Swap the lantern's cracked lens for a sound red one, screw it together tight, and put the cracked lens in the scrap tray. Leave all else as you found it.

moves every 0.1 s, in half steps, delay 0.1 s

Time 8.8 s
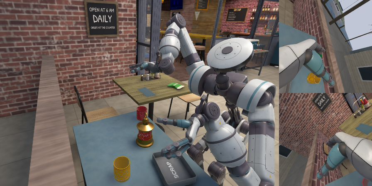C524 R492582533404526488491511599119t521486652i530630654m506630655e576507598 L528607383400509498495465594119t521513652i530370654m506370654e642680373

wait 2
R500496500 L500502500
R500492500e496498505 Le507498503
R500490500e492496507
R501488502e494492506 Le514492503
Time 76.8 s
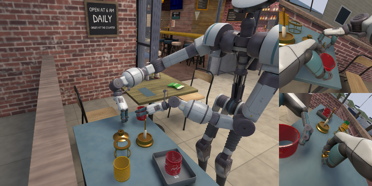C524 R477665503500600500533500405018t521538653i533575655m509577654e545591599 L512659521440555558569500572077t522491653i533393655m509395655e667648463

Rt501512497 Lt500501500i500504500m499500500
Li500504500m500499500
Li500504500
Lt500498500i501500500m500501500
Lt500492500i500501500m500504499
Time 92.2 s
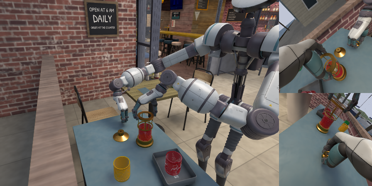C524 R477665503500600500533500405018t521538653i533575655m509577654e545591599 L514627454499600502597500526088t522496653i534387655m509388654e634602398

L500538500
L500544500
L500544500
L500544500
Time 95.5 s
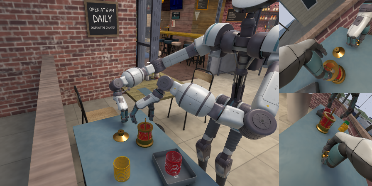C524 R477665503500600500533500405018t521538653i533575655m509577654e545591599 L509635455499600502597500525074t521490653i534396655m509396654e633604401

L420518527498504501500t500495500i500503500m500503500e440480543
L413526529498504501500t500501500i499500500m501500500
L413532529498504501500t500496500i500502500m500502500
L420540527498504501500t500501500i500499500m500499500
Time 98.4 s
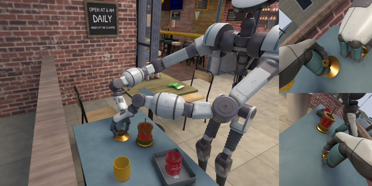C524 R477665503500600500533500405018t521538653i533575655m509577654e545591599 L477665466500600500598500520033t522472654i534419655m509418654e610602429

Lt500495499i499504499m500501500
Lt501488498i499507499m500502499
Lt501485497i499508498m500503498
hold
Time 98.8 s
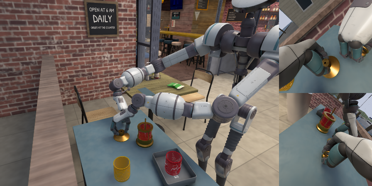C524 R477666503500600500533500405018t521538653i533575655m509577654e545591599 L477665466500600500598500520030t521471653i534420655m509420654e610602429

Li499508498m500504499
Lm500505499
Lt502486498
hold
L500498500
L500492500
L498482501
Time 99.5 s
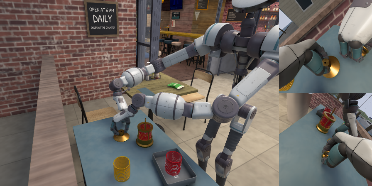C524 R477666503500600500533500405018t521538653i533575655m509577654e545591599 L477665466500600500598500520030t521470654i534420655m509420655e610602429

L498464501
L502446499
L504426500i499509497m500505497e494476475
L508412498500502500500t502484496i499510497m499506497e493472469
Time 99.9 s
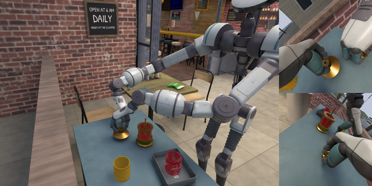C524 R477665503500600500533500405018t521538653i533575655m509577654e545591599 L477656466500600500598500520030t521470654i534420655m509420655e609599425

L519406493500504500500t502482496i498511497m499507497e502474461
L536408490499506498500e512480453
L552412485499508498500e522484443
L565422480501510497500m500506498e532490437
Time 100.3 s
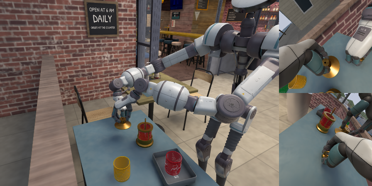C524 R477666503501600500533499405018t521538653i533575655m509577654e545591599 L482635464499600499599501516029t521470654i534420655m508420654e612595415

L575434474502512499500e544494434
L581442472502512499500e550494432
L584450473501512497500
L579458476501512497500
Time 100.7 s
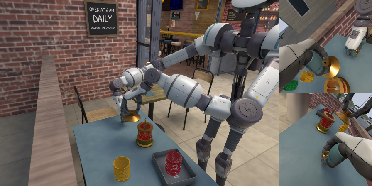C524 R477665503500600500533499405018t521538653i533575655m509577654e545591599 L496622459498600500600502509029t521470654i534420655m509420654e620594404

L565466480501510497500
L551478483501508497500
L533500489501506497500
L519516493
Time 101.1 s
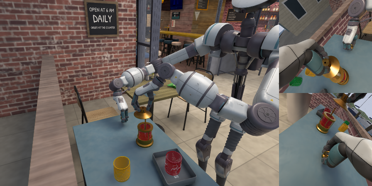C524 R477665503500600500533500405018t521538653i533575655m509577654e545591599 L512615454499600500600501501029t521470654i534420655m509420654e631594393

L508522498
L502518499
L500510500
hold
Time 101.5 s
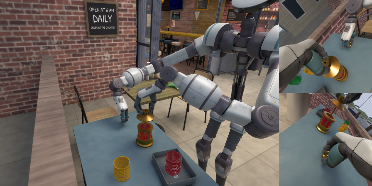C524 R477666503500600500533500405018t521538653i533575655m509577654e545591599 L513619454500600500600500501029t521470654i534420655m509420654e633596393

hold
L501502502
L501506502503500501500
L503512501
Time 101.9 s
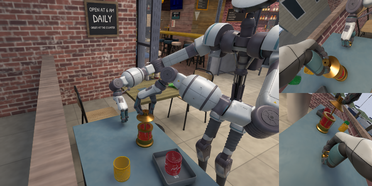C524 R477665503500600500533500405018t521538653i533575655m509577654e545591599 L513620454500600501600500501029t521470654i534420655m509420654e633597393

L502516499
L500528500
L500540500
L501546502
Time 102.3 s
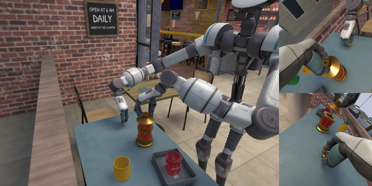C524 R477665503500600500533500405018t521538653i533575655m509577654e545591599 L514625454500600501600500501029t521470654i534420655m509420654e634598393

L500542500
L500532500e507506500
L501524502
L500514500
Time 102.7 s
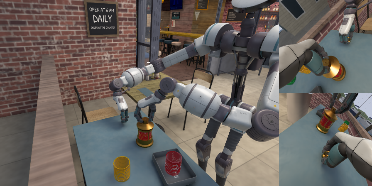C524 R477665503500600500533500405018t521538653i533575655m509577654e545591599 L514634454500600501600500501029t521470654i534420655m509420654e637602394

L501510502
L500504500
hold
hold
Lt502487497i499509497m500504498
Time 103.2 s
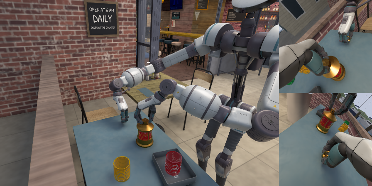C524 R477666503500600500533500405018t521538653i533575655m509577654e545591599 L514635454500600501600500501030t521470654i534420655m509420654e637602395

Lt501496499i500503499m500502499
L502498499t500501500i500499500m500499500
hold
L500498500i499499500m500499500
L500496500t500501500i500499500m500499500
L500492500t500503500i500497500m500497500
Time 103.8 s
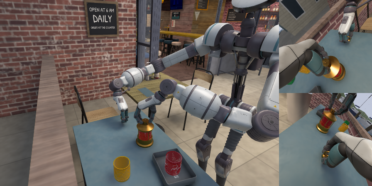C524 R477666503500600500533500405018t521538653i533575655m509577654e545591599 L514635454500600501600500501033t521472654i534418655m509419654e637602395

L500486500t500506499i500492499m500493500
L500472500t500507499i500489499m500490500
L500458500t500508499i500489499m500489500
R502494496500498500500 L501460497503500501500t500508500i500490500m500489500
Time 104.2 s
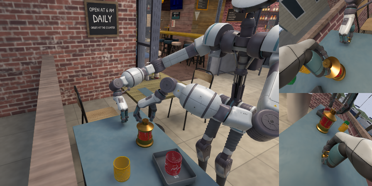C524 R477666503500600500533500405018t521538653i533575655m509577654e545591599 L514631454499600501600501501049t521478653i534409655m509410654e636600394

R506488494500494500500 L504474495505496501500t500509500i500490500m500489500
R512482486501488502500 L507494489511492503500t500510500i500489500m500489500
R517478478501482502500 L511508484515490505500t501511500i500489500m500489500
R524472469500474500500 L515520479520488506500t501511500i500489500m500489500
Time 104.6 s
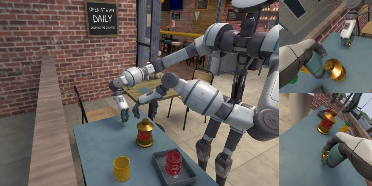C524 R478663502500600500537500407018t521538653i533575655m509577654e545590599 L514626453498600506600502504070t521488653i534398655m509398654e637601393

R527466463500468500500 L517526478526484508500t500511500i500489500m500489500
R529462459502466499500 L520530474528482509500t500511500i500489500m500489500
R531460458502464499500 L520532472530482510500t500511500i500490500m500489500
R533460457500462500500 L520534474530482510500i500493500m500492500
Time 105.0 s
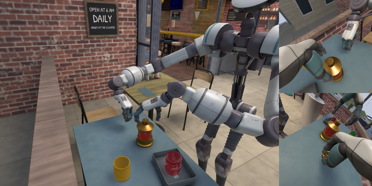C524 R485655493500600500559500420018t521538653i533575655m509577654e541589590 L518632448490596525598506517102t521504653i534381655m509382655e654611392

R531460458500462500500e479482454 L520534474530482510500t500503500e569536503
R533462457502464499500e480482451 L520534474530482510500e569536505
R531460458502464499500e482484450 L518534473530480510500t500499500e569536510
R533464457502462499500e484488447 L521538476530480510500
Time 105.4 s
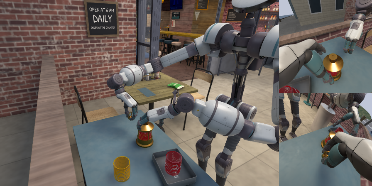C524 R492647484500600500580500439018t521538653i533575655m509577654e537586580 L522639443478587544594508532113t521509653i534376655m509376655e668619393

R533460457502462499500e484484447 L520534474528480511500
R533460457502464499500 L521534476530482510500
R533462457500464500500 L521534476530482510500
R533462457500464500500 L521534476527482510500
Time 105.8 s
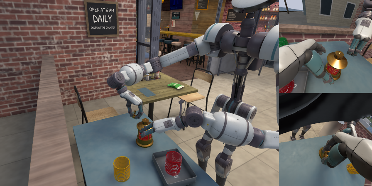C524 R498640476500600500592500461018t521538653i533575655m509577654e535583571 L525645439466575556589506545112t521508653i534376655m509376655e679624396

R533460457502462499500 L520532479526482508500
R533460457502462499500e488470442 L516526484523484507500
R533462457500464500500e482454450 L511520487517488506500
R530462461500466500500e479440454 L507514491509494504500
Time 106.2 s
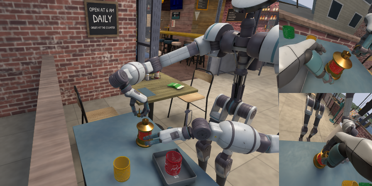C524 R506630465500600500600500492018t521538653i533575655m509577654e531576557 L529651434453560565581501558112t521508653i534376655m509376655e691631403

R529468464502466499500e482438455 L505510497505496501500
R525472468502472499500e484444458 L502504499
R520480474500478500500e489456467 L500502500
R513492483500484500500e494470478 L498498501501500502500
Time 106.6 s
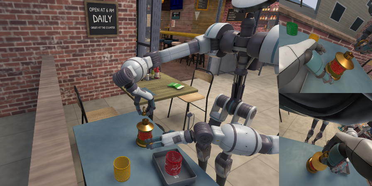C524 R512623457500600500599500515018t521538653i533575655m509577654e528564548 L530653434450557566580500560112t521508653i534376655m509376655e693632404

R507502489500490500500e496480486
R502514496e500496493 L500502500
R500512500
R500508500
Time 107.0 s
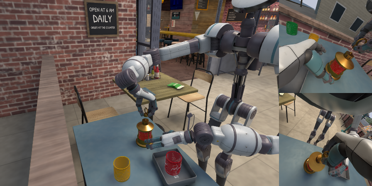C524 R514624455500600500598500522018t521538653i533575655m509577654e527562546 L530653434450556566580500560112t521508653i534376655m509376655e693632404

hold
hold
hold
hold
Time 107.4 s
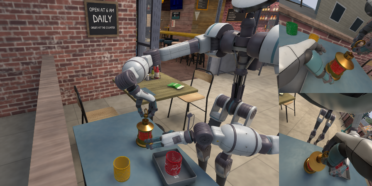C524 R514625455500600500598500522018t521538653i533575655m509577654e528562546 L530653434450556566580500560112t521508653i534376655m509376655e693632404

hold
R498502501 L497506507
R498506501499500498500 L491512512
R498508501498500497500 L482522525
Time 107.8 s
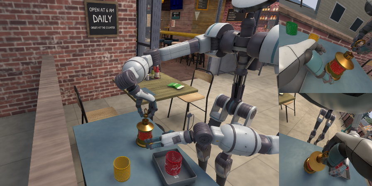C524 R514626455501600500598499522018t521538653i533575655m509577654e528563546 L529654435450556566580500560112t521508653i534376655m509376655e692633406

R498508501 L471530536
L463540548
L459546555
L462542553
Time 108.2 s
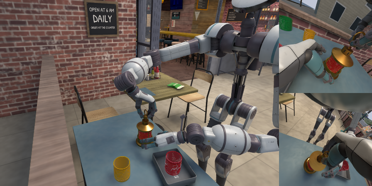C524 R513627456502600499598499522018t521538653i533575655m509577654e528564546 L522663445450556566580500560112t521508653i534376655m509376654e684637414

L469534542
L480524526
L490514515
L497504507
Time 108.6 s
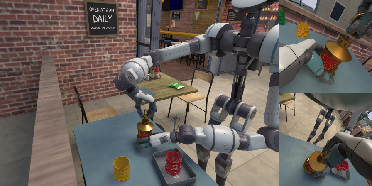C524 R513627456501600499598499522018t521538653i533575655m509577654e528564546 L517668451450556566580500560112t521508653i534376655m509376655e679640421

L498502501
hold
hold
L501500502t500497500i500502500m500502500
Rt502511498i500493498 L499500503t500494500i500505500m500505500
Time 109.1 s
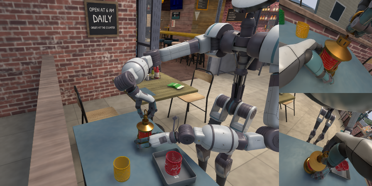C524 R513627456502600499598499522018t521538653i533575655m509577654e528564546 L516668451450556566580500560112t521508653i534376655m509376655e679640421

Lt500494500
Lt500495500i500504500m500505500
Lt500494500i500504500m500505500
Lt500494500i500505500m500505500
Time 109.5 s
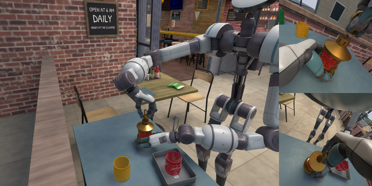C524 R513627456502600499598499522018t522537653i535575655m509577654e528564546 L516668452450556566580500560097t522500653i534383655m509382654e679640422

Lt500494500i500504500m501500500
Lt500499500i500505500m500499500
Li500505500
Lt500498500i499500500m500501500
Lt500485501i499505501m500507500
L500502500t501470499i499512501m500514500
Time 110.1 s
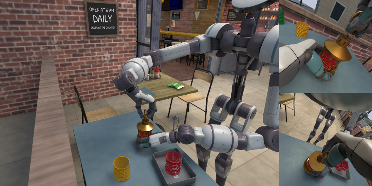C524 R513627456502600499598499522018t522537653i535575655m509577654e528564546 L516668452450556566580500560091t522496653i533387655m509383654e679640422

L500506500t502461496i499518500m499518499
L500510500
L499516498i499519500m499517499
L499522498
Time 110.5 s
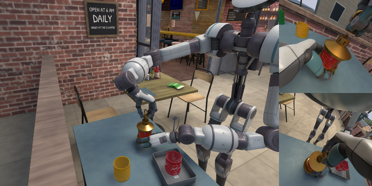C524 R514627456501600499598499522018t522537653i535575655m509577654e528564546 L516669452449556566580501560087t523494653i534388655m510385655e679640422

Lt500463496
Lt500463496i498518500
hold
hold
